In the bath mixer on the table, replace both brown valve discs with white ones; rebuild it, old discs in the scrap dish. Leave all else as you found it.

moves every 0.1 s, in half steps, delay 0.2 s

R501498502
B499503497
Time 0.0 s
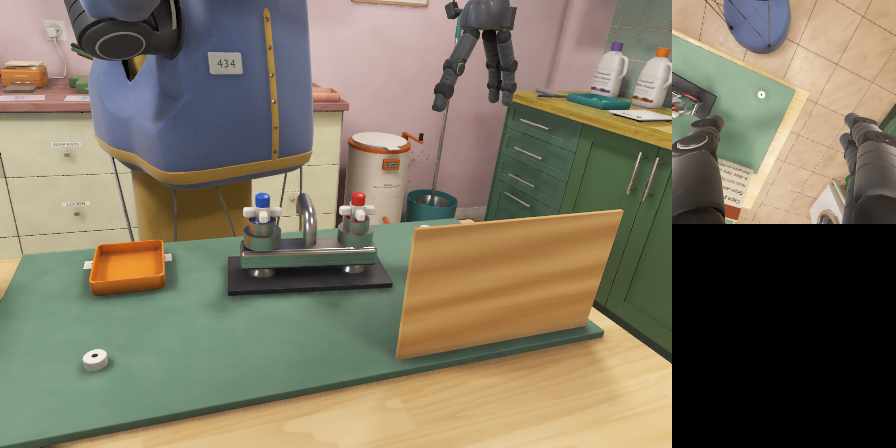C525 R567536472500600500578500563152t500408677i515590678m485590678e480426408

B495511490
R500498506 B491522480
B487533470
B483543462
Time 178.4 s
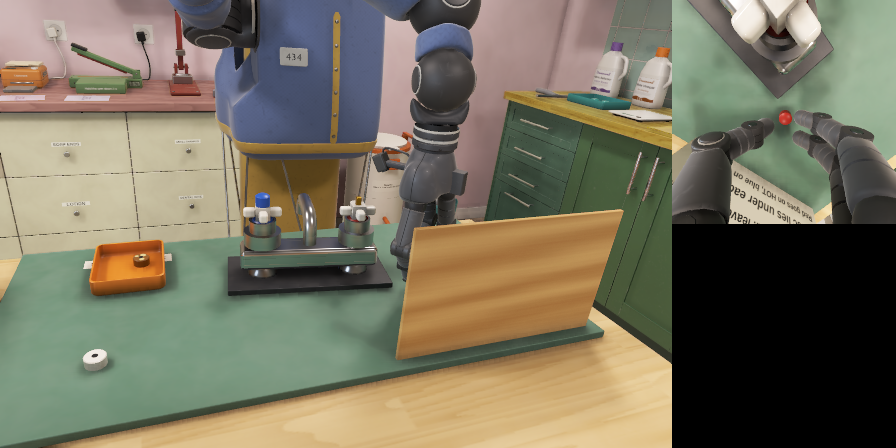C525 R538587405501600502556497583024t500476676i515522677m485523678e440455433

R503514503
R501524504
R501530502
R501526502
R501518504
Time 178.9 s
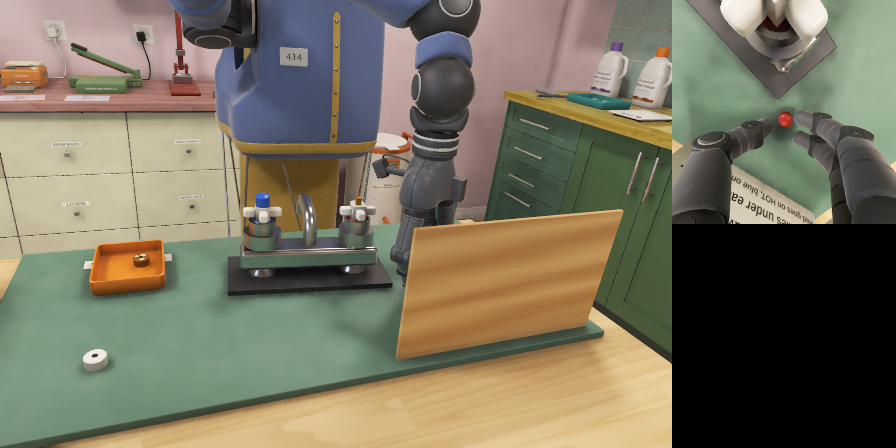C525 R538590405501600502556497583024t500476676i515522677m485523678e441457432

hold
R501500502
hold
Rt500505500i500496500m500495500
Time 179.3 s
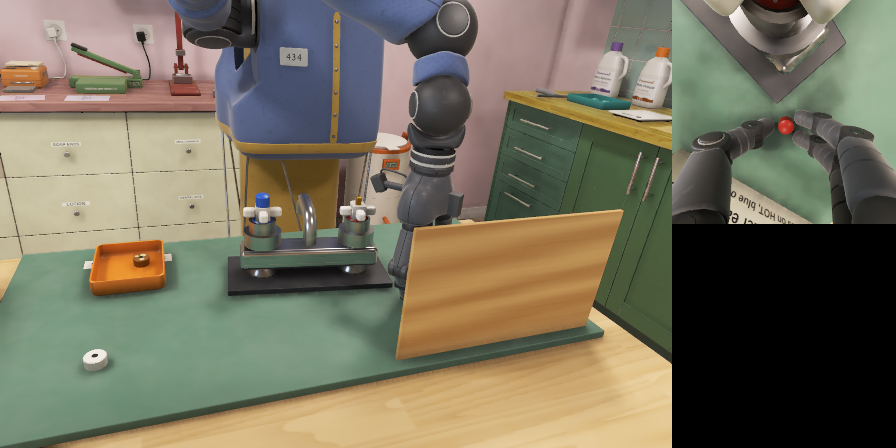C525 R538595405501600502556497583024t500476676i515522677m485523678e441460431

hold
Rt500505500m500495500
Rt500505500i500496500m500495500
Rt500505500m500495500
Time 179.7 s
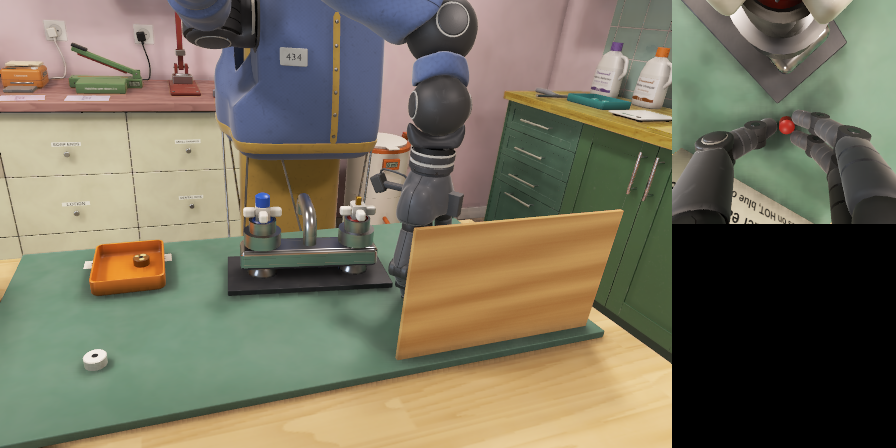C525 R538595405501600502556497583017t500480676i515519678m485519678e441460431

Rt500502500i500496500m500495500
Rt500505498i500497499m500496498
Rt500516493i500489496m500488495
Rt500527486i500481491m500481490
Rt500528485i500479490m500478490
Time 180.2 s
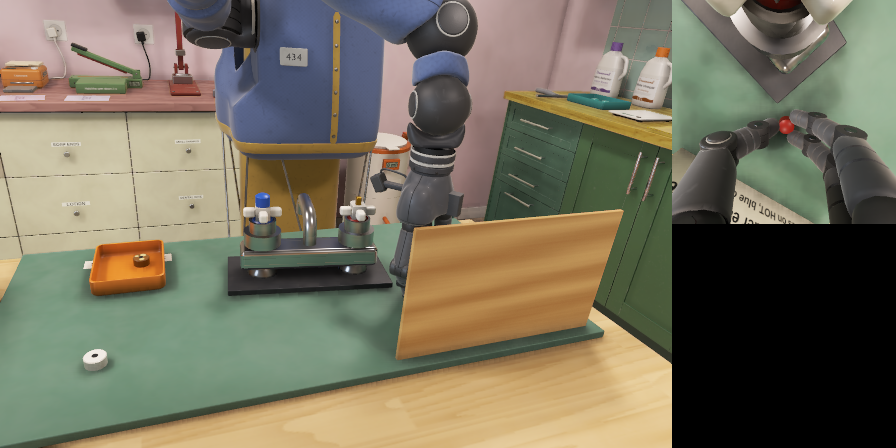C525 R538595405502600502556497583011t500483677i515517678m485515678e441460431

R501490504t500527485i500478490m500478490e505494502
R501478504
R498454505
R486430509
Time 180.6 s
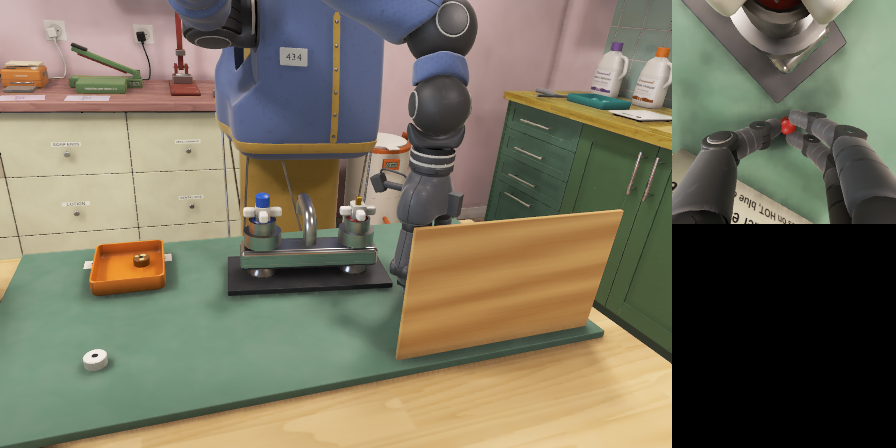C525 R538594405502600502556497583006t500486675i515515677m485514677e442459431

R476410515e466448523
R464400519e457440528
R456402525e446442528
R450404527e441446530
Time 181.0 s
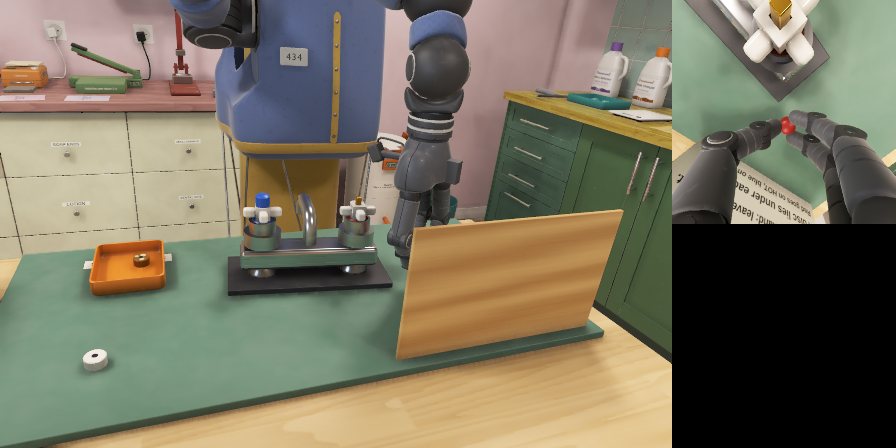C525 R534579407502600502556497583006t500486675i515515677m485514677e434447436

R445412531e439452531
R441424532e438460529
R447448530
R460480523
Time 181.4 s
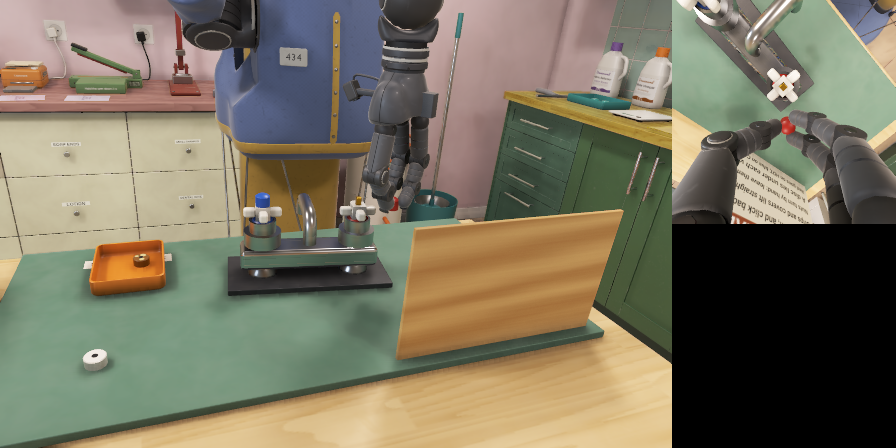C525 R523559413502600501556498583006t500486675i515515677m485514677e419436443

R474504516
R488520509
R496522506
hold
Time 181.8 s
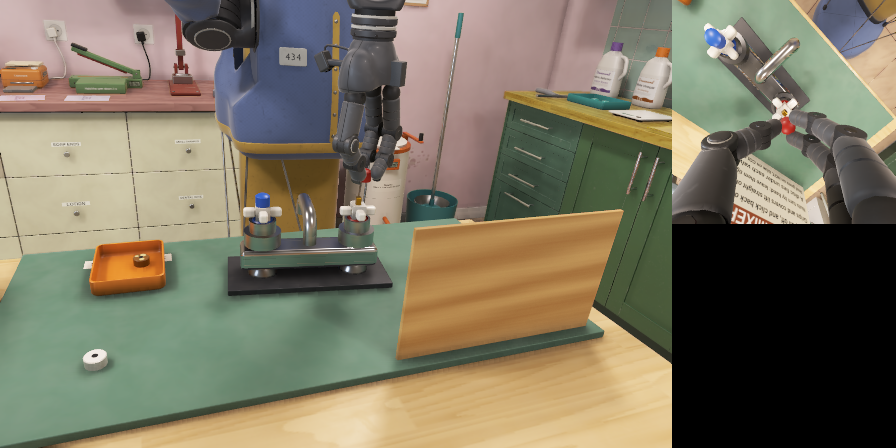C525 R515556417502600502556497583006t500486675i515515677m485514677e413435444

hold
hold
hold
hold
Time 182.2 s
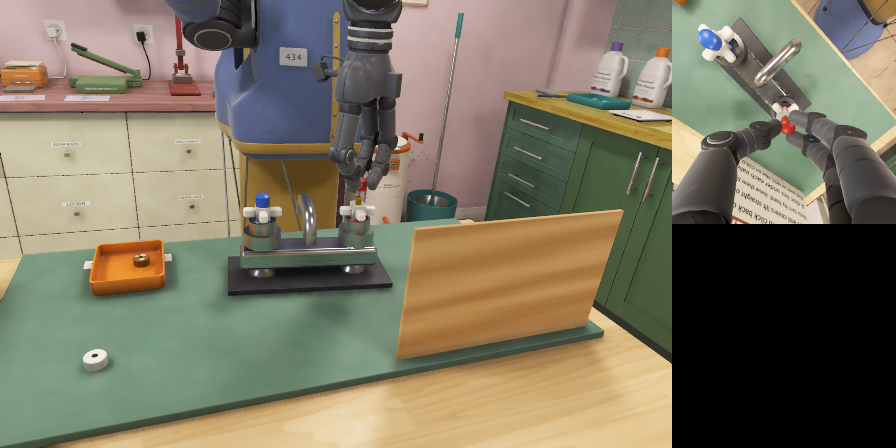C525 R514559417502600502556497583006t500486675i515515677m485514677e413436444

R503498501
hold
hold
hold
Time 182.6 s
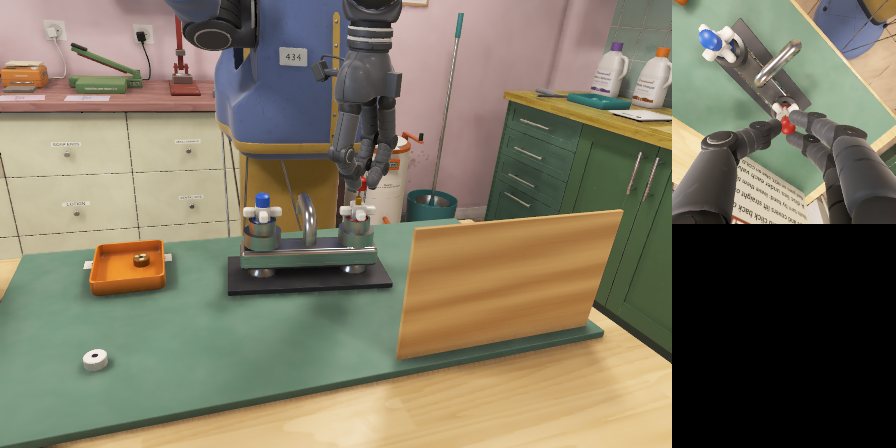C525 R514559417502600502556497583006t500486675i515515677m485514677e413436444

R501500502
R502502499
R502504499
R503506501
R501508502
R501508502
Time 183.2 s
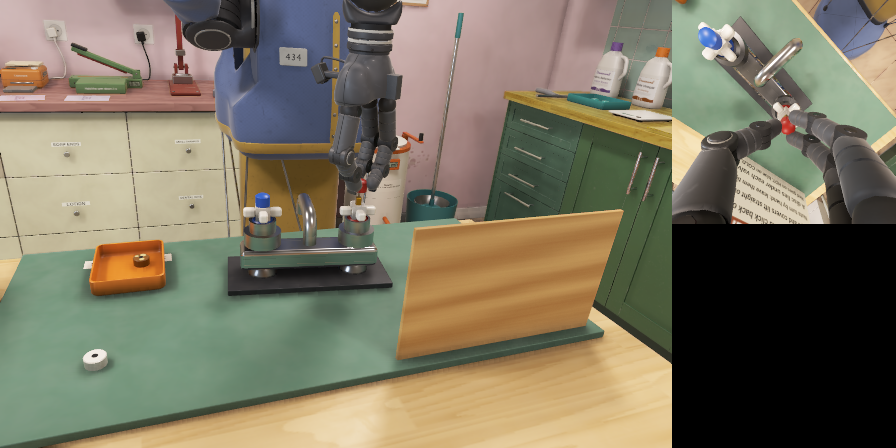C525 R514559416502600502556497583006t500486675i515515677m485514677e413437443

R501508502
R501508504
R501508504
R501508504
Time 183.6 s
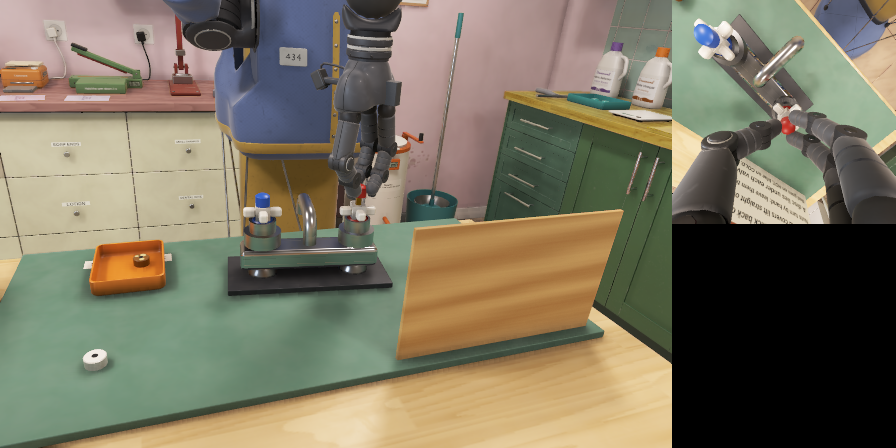C525 R514561416501600502556497583006t500486675i515515677m485514677e413438442

R501508502e503504497
R503506501
R503504503t500526487i500477490
hold
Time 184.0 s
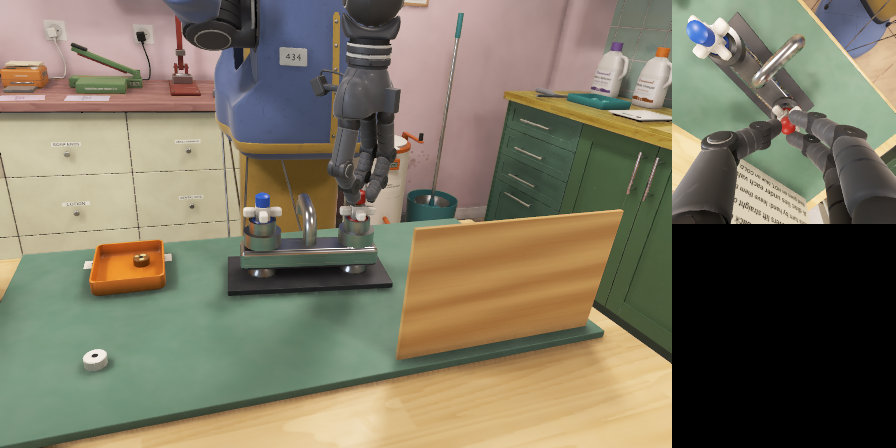C525 R514564416501600502556497583006t500486675i515515677m485514677e414439442

hold
hold
R501504502
R501506502
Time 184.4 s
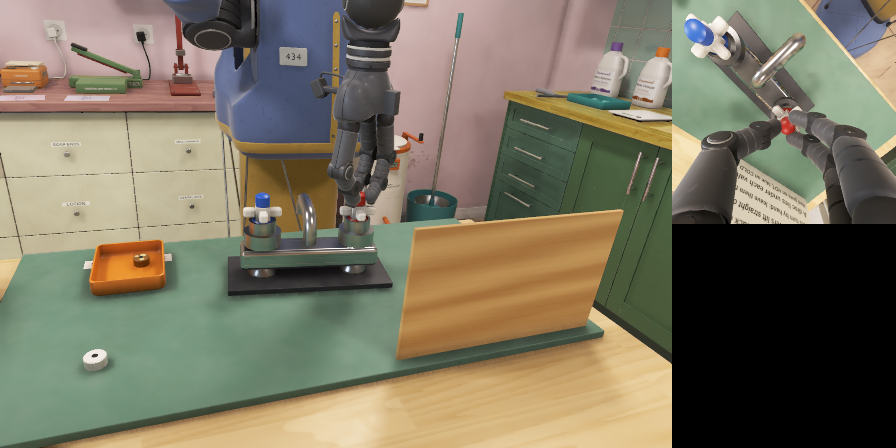C525 R514564416502600502556497583006t500486675i515515677m485514677e414439442

R501510504
R501514504
R501518504
R501522504t500527485i500479491
R501526502
R501530502
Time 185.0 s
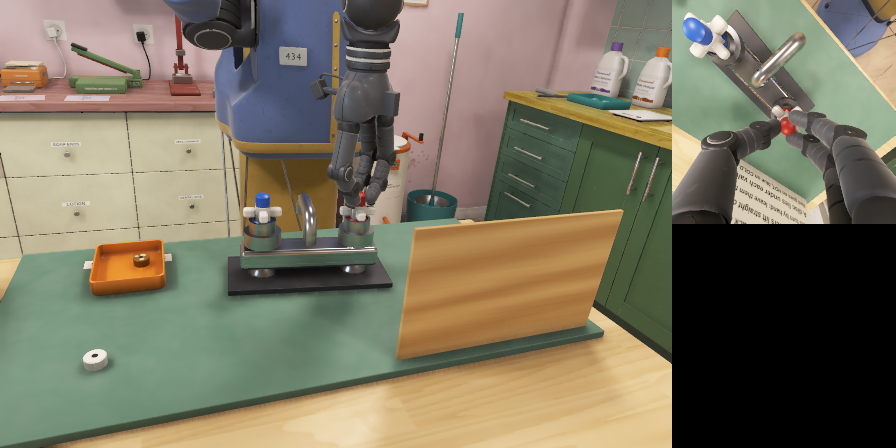C525 R514565416502600502556497583006t500486675i515515677m485513677e414439441

R501532504
R501530504
hold
R501530502
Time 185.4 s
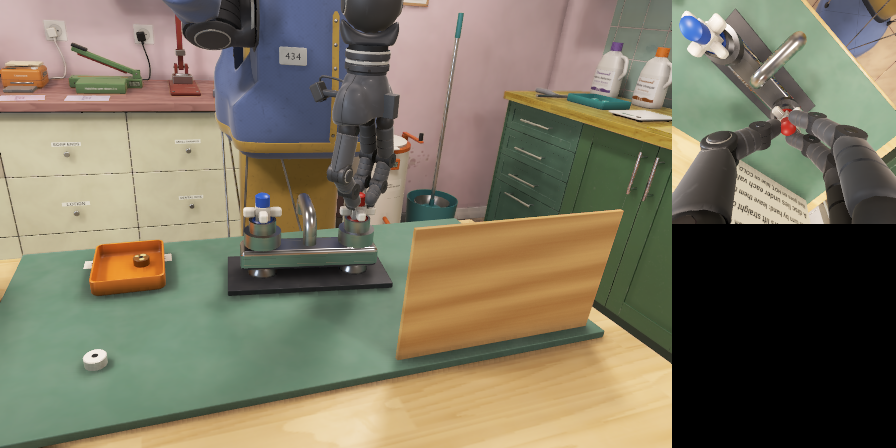C525 R514566416502600502556497583005t500486675i515515676m485513676e414440441

hold
R501498502
hold
hold
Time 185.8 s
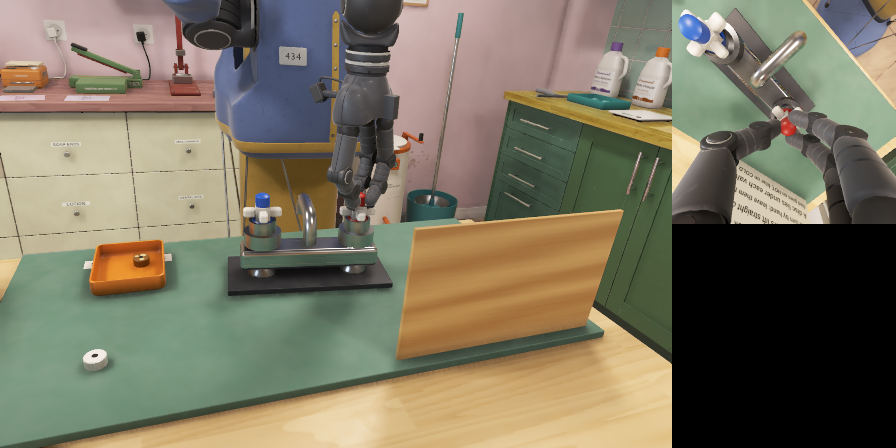C525 R514565416502600503556497583006t500486675i515515676m485513676e414440441

hold
hold
hold
Rt500522489i500482493m500483493
Rt500515494i500488496m500488496
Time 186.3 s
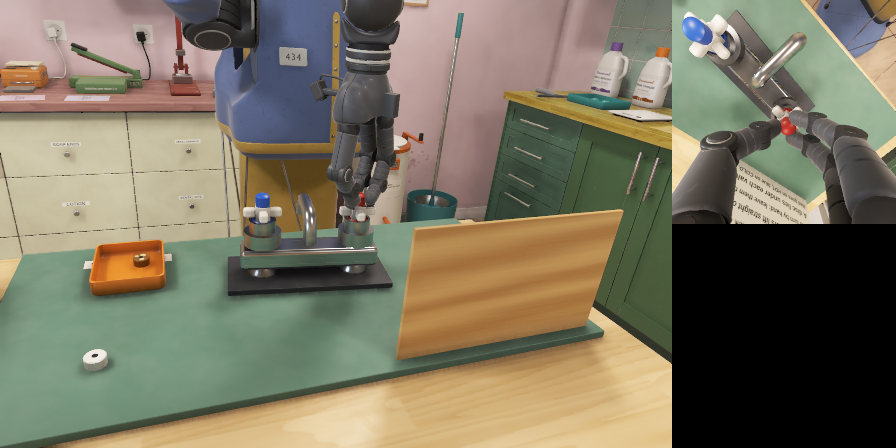C525 R514565416502600503556497583006t500486675i515516677m485513677e414440441

Rt500505498i500496499m500496499
Rt500499500i500501500m500501500
Rt500499500i500502500m500502500
Rt500498500i500503500m500503500
Rt500497499i500504500m500503500
Rm500503500
Ri500504501m500503501
R501498504t500499500m500503500
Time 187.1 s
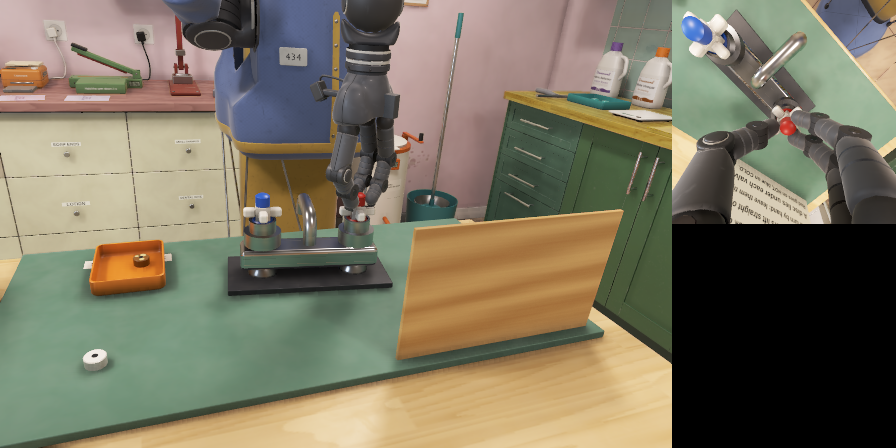C525 R514565416502600502556497583013t500482675i515519676m485516676e414440441

R501486504i500503501
R501470504i500499500m500502500
R499454503500498500500t500498501m500502501
R494448502500492500500t500497501i500500501m500502501
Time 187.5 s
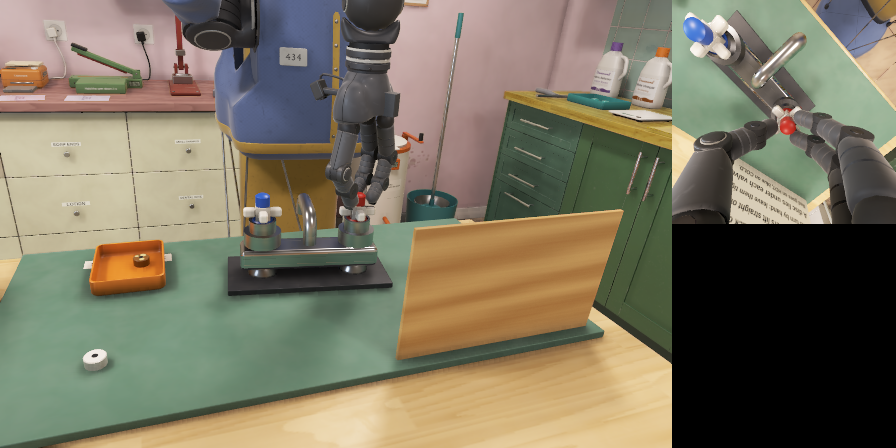C525 R514564416502600502556497583017t500481675i515522677m485519676e413440441

R487460500500482500500t500497501m500502501e491476516
R480476499500474500500t500497501i500501501m500502501
R478488497500468500500
R476492498501464502500i500501500
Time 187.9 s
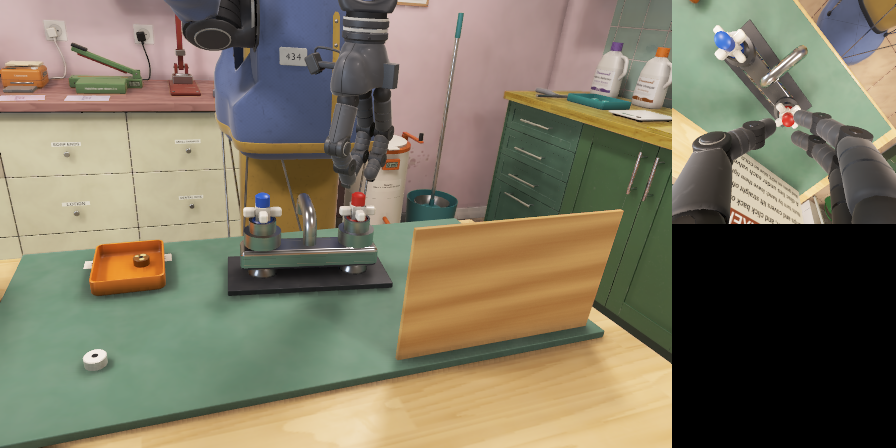C525 R512555416502600502545497589022t500477676i515522678m485521678e410433446

R476494498499462503500
R476494498498462501500e487488511
R476496498500462500500e485490512
R476496498500462500500e486492509
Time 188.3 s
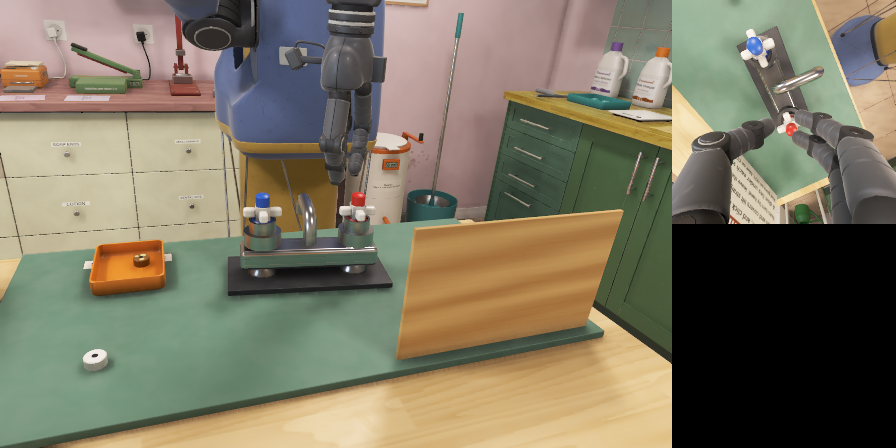C525 R506554415500600502520498598023t500476676i515523678m485522678e407431448

R476498498500462500500e488494507
R476498498500462500500e488494507
R474500499500462500500e484504502
R476500498500462500500e473524491
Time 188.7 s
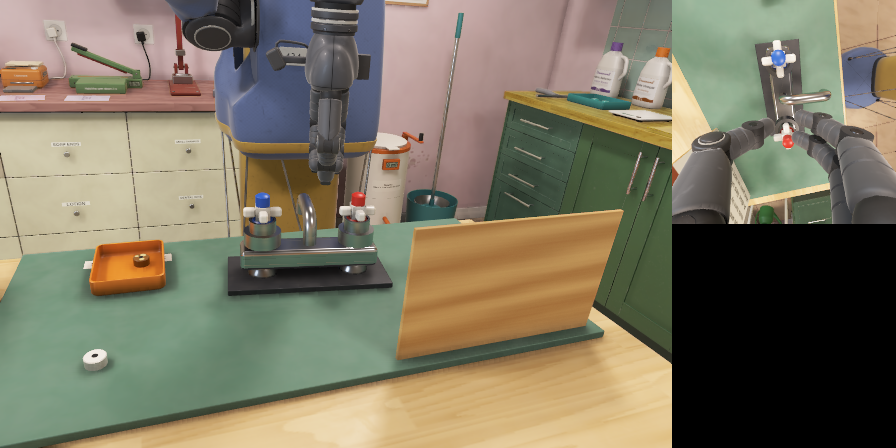C525 R500554414500600503491497600023t500476676i515523678m485522678e404428450

R476500498500462500500e475522490
R475500496500464500500e482508498
R476498498499464503500
R477500500499462503500
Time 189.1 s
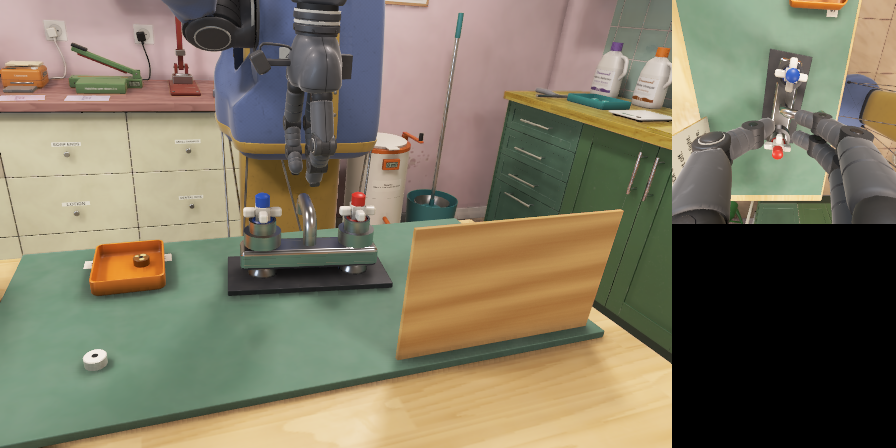C525 R495555413500600503467497594023t500476676i515523678m485522678e400431450

R477500500500462500500e474522493
R476500498500462500500e465532487
R473502497500462500500e475518494
R476502498500464500500e484502504
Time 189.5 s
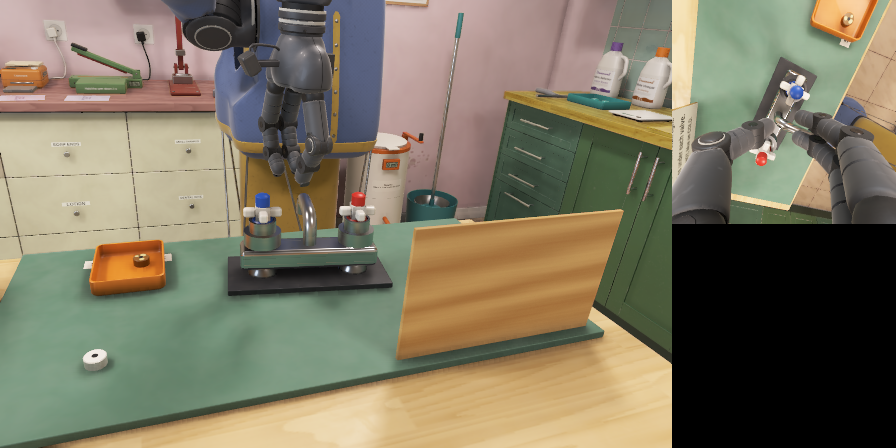C525 R490555412499600502442497582023t500476676i515523678m485522678e396431451

R477502500500466500500
R474502499500468500500
R476502498498476501500
R480502497498486501500
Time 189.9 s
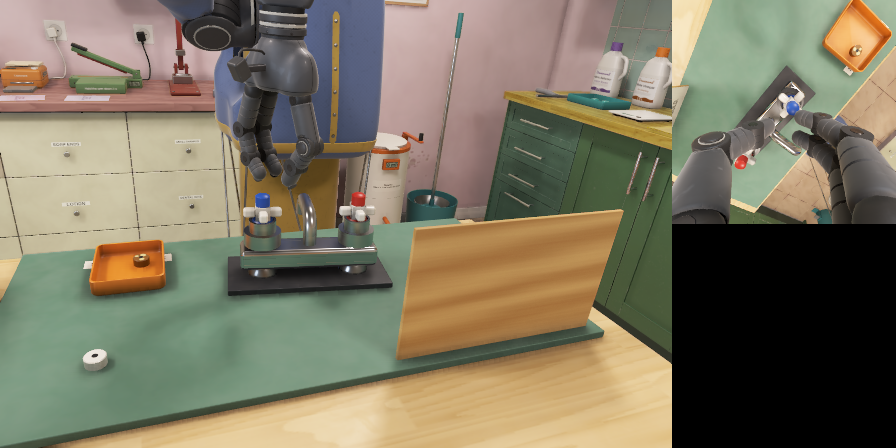C525 R484556411498600502423498563023t500476676i515523678m485522678e391433451

R487500500501494502500
hold
hold
hold
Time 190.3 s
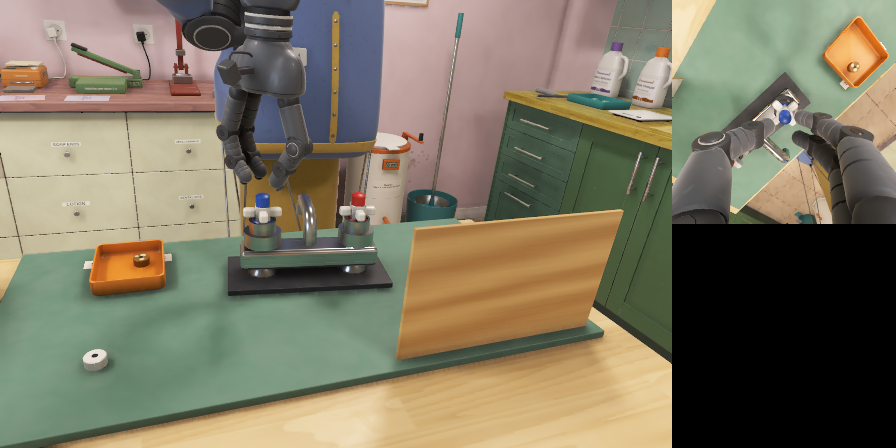C525 R480557410498600502417497556023t500476676i515523678m485522678e388432452

hold
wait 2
R503504501
R502514499e490528484
R500524500e484546474
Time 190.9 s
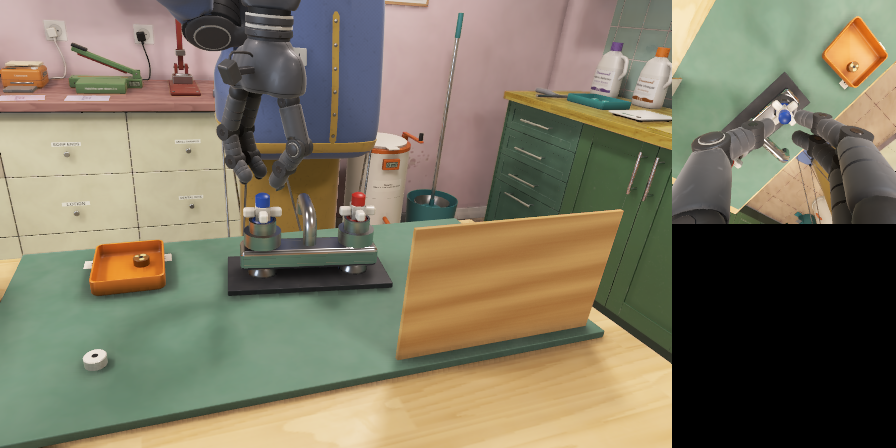C525 R480557410498600502417497556023t500476676i515523678m485522678e388432452

R500530500e487544475
R501524502
R502516506
R504504505
